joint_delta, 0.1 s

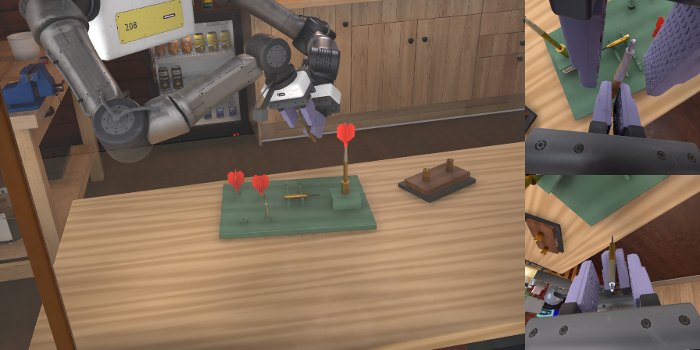R joints 51 15 -59 100 -127 86 146, 510 36 175, 18 39 -90, -96 -15 -26, 36. L joints 44 37 -61 106 -114 52 146, 517 68 133, 27 -66 -70, -96 -13 -25, 7. Torso joints 611. Base. Camera 1176 -883 620, -58 67 -46, 78 63 -6

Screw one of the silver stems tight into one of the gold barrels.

R515515517536522537520500 L500500500500500500500493
